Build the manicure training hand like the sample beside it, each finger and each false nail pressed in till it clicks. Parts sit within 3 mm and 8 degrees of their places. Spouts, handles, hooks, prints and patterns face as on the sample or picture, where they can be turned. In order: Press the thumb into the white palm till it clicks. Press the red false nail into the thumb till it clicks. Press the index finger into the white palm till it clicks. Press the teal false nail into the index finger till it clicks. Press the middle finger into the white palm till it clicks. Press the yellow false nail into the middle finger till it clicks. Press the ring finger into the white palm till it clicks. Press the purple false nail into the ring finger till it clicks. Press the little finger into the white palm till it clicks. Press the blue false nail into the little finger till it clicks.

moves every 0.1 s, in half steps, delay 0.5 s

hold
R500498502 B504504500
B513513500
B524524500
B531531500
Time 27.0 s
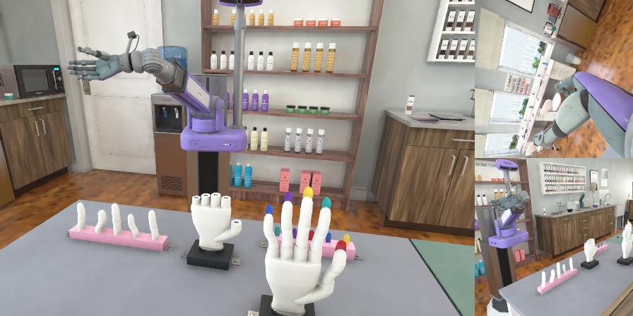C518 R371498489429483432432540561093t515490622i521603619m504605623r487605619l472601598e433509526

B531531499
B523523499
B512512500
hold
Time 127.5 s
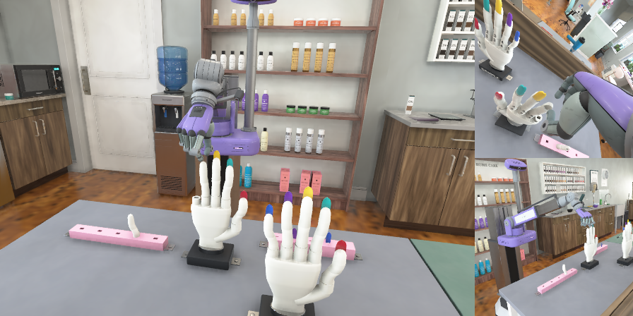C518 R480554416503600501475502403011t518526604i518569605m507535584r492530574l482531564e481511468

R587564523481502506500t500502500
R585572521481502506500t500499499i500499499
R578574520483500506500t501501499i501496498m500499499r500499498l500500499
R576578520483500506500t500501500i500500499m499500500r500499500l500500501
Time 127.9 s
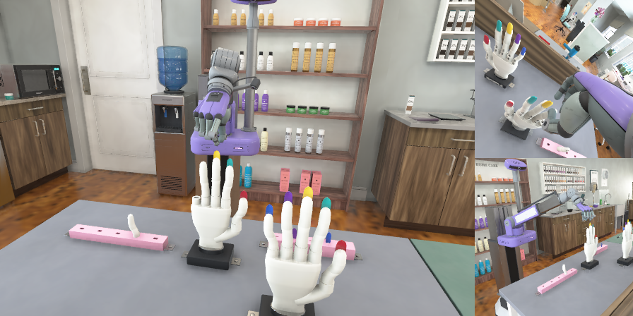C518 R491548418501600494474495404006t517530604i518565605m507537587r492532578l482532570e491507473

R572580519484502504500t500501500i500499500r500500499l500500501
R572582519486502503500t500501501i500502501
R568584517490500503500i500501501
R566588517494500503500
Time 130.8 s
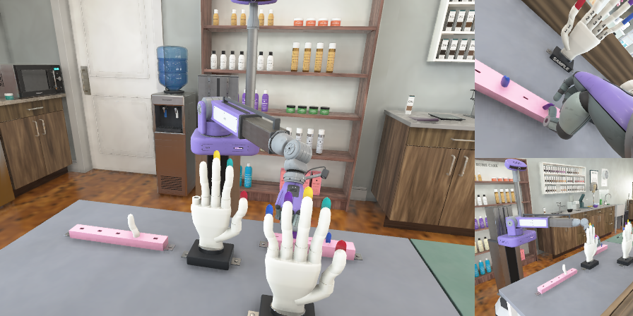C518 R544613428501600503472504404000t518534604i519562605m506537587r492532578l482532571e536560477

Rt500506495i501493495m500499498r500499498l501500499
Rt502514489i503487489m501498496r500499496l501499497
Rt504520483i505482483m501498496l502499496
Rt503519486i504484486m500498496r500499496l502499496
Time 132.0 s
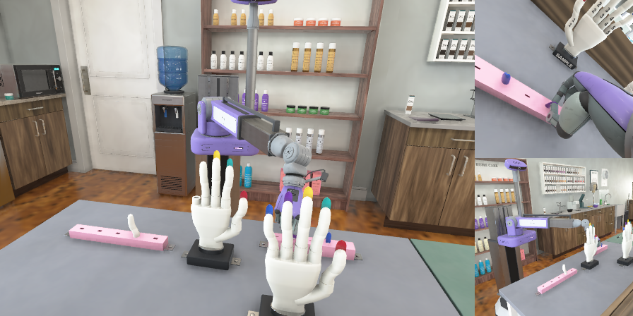C518 R543615428502600506472506404000t518541603i520553602m507533579r492530572l483530563e536560475

R439398492m500500497r500500496l500501499
R435402491
R432402489
R431404489
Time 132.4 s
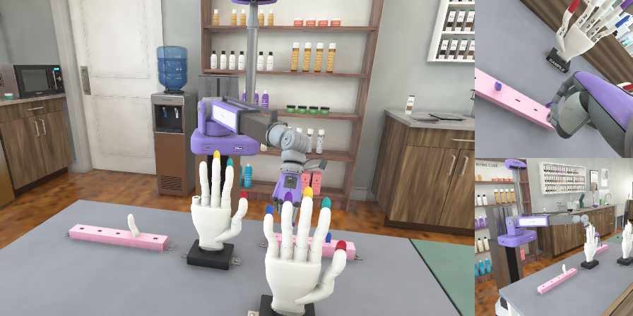C518 R540603427502600506472506404000t518541603i520552602m507532575r492529568l484530559e533551475

R429406489
R425408490
R422412488
R420414488
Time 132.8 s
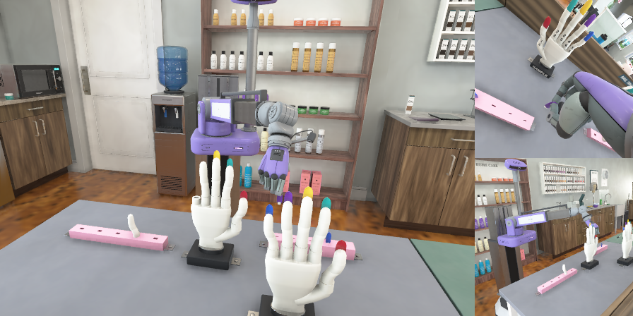C518 R527580425502600506472506404000t518541603i520552602m507532571r492528565l483530557e520530473

R416416487
R414422487
R410430487
R414448487
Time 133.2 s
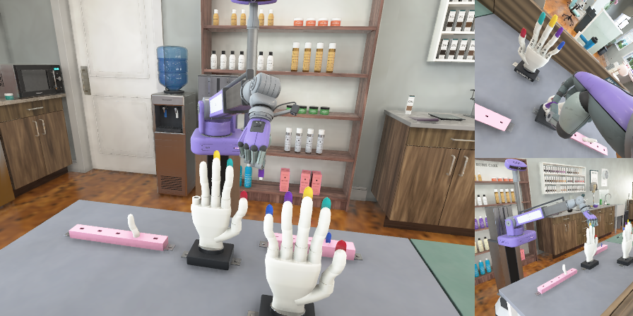C518 R514563423502600506472507404000t518541603i520552602m507532571r492528565l483530557e511518471

R422470488
R439502490
R457530494
R472544499
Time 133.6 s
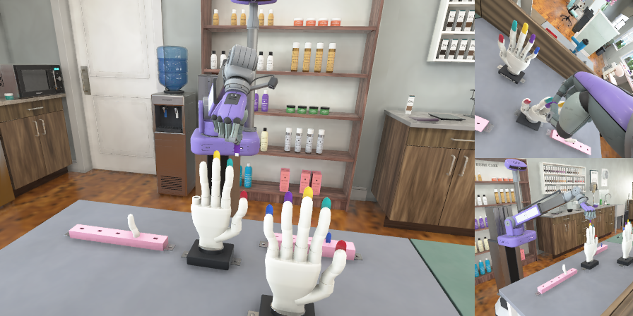C518 R498547420502600506472507404000t518541603i520552602m507532571r492528565l483530557e497503468

R486540501
R494526503
hold
hold
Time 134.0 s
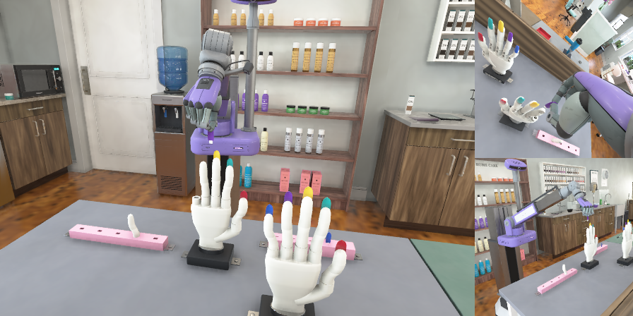C518 R482541417502600506473507404000t518541603i520552602m507532571r492528565l483530557e484498465

hold
hold
R500504502500506498500
R500510504500510496500
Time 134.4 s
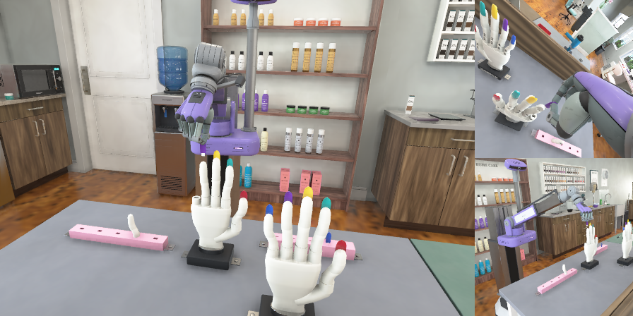C518 R479548416502600506472507404000t518541603i520552602m507532571r492528565l483530557e481505465

R500518504500508498500
R500522504
R500522502
R498518500
R498512500
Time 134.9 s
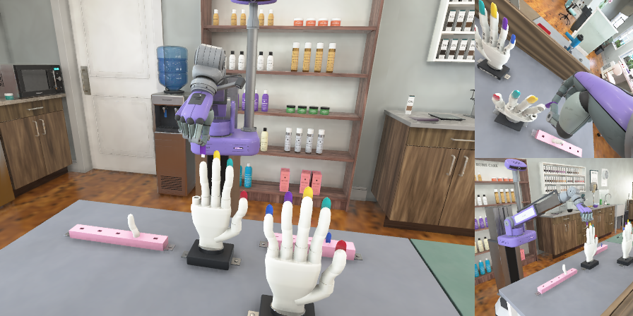C518 R479549416502600506471507404000t518541603i520552602m507532571r492528565l483530557e481505465

R498508502
R498506502
R498506502
R498508500
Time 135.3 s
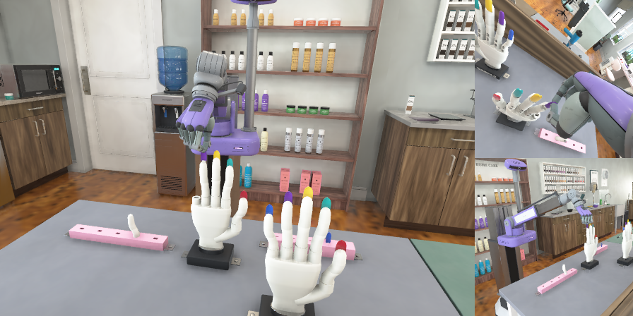C518 R479554417503600506468507406000t518541603i520552602m507532571r492528565l483530557e482509465

R500508502
hold
hold
R498506500
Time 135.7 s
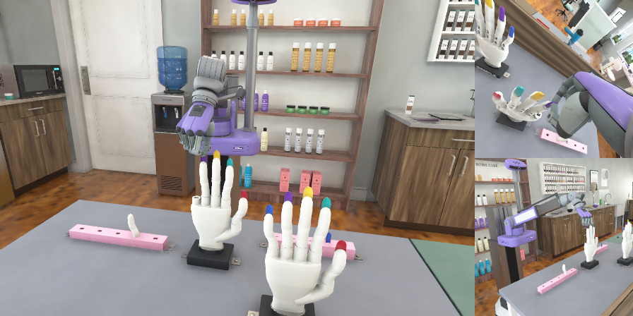C518 R479556417503600506468507406000t518541603i520552602m507532571r492528565l483530557e482511465

Rt504521484m500500499r499501498l500501500
hold
R498508502
R500512500
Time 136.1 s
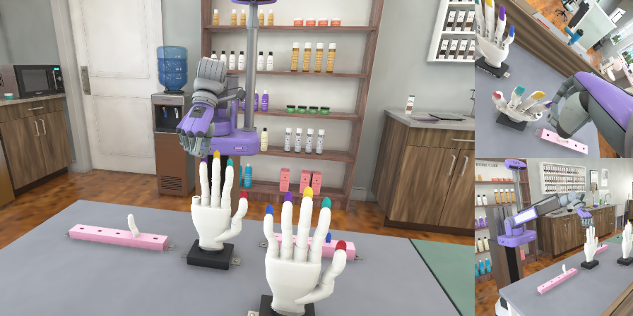C518 R479557417504600506468507406000t518540603i520552602m507532571r492528565l483530557e482512465

R500514500
hold
hold
hold
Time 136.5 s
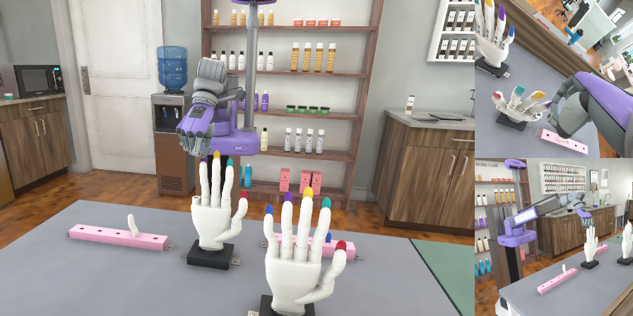C518 R479557416504600506468507406000t518540603i520552602m507532570r492529564l483531556e482512465

R498500500500496500500
R498494500500492500500
R498494500500492500500
hold
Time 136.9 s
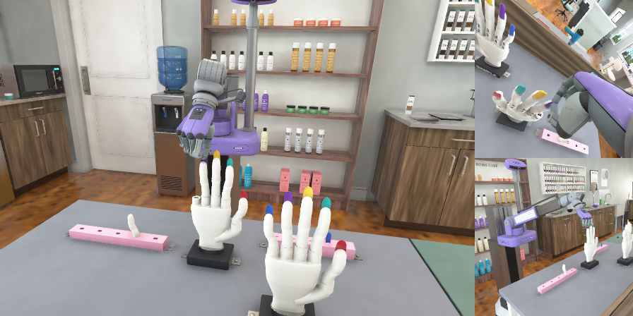C518 R479558416504600506468507406000t518540603i520552602m507532570r492529564l483531556e482513465

hold
R498496502t503517488i503486489r500500499
R498498502t501506497i501495497
Rt500499500i500501500r499500500
